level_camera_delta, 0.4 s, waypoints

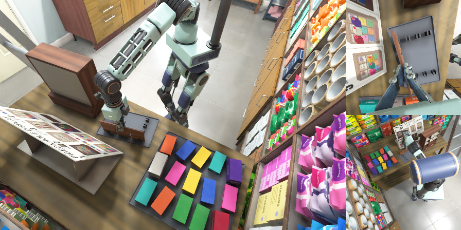R -188 715 425, 0 100 -1, 24 1 97, 5. Base. Camera 1656, 6 82 57, 100 -7 0

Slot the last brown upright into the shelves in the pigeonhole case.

R501391513494505497495
